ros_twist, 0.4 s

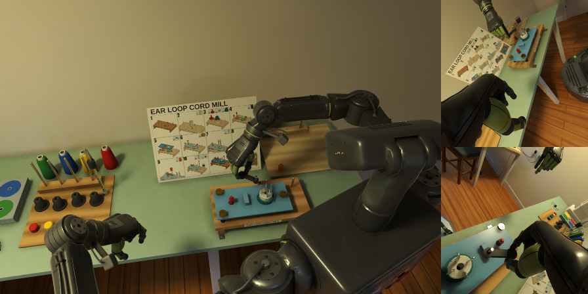R 437 33 946, -1 -1 -100, -14 99 -1, 8, tips 17 30 124, 17 62 125, 6 45 63, -10 43 56, -22 42 51. L 332 431 995, -1 -1 -100, -40 92 0, 25, tips 15 -19 125, 15 -74 125, 7 -44 74, -10 -40 66, -21 -39 60. Base. Camera -144 405 1770, 63 -32 -71, -48 -88 -3

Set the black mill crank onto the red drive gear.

right_twist: {linear: {x: -0.043, y: 0.107, z: -0.081}, angular: {x: 0.01, y: 0.02, z: 1.27}}
right_gripper: {position: 0.000}
right_thumb: {thumb_x: 0.000, thumb_y: 0.000, thumb_z: 0.000}
right_index: {index_x: 0.000, index_y: 0.000, index_z: 0.000}
right_middle: {middle_x: 0.000, middle_y: 0.000, middle_z: 0.000}
right_ring: {ring_x: 0.000, ring_y: 0.000, ring_z: 0.000}
right_little: {little_x: 0.000, little_y: 0.000, little_z: 0.000}
left_twist: {linear: {x: 0.000, y: 0.001, z: -0.001}, angular: {x: 0.00, y: 0.00, z: 0.00}}
left_gripper: {position: 0.025}
left_thumb: {thumb_x: 0.000, thumb_y: 0.000, thumb_z: 0.000}
left_index: {index_x: 0.000, index_y: 0.000, index_z: 0.000}
left_middle: {middle_x: 0.000, middle_y: 0.000, middle_z: 0.000}
left_ring: {ring_x: 0.000, ring_y: 0.000, ring_z: 0.000}
left_little: {little_x: 0.000, little_y: 0.000, little_z: 0.000}
cmd_vel: {linear: {x: 0.000, y: 0.000}, angular: {z: 0.000}}
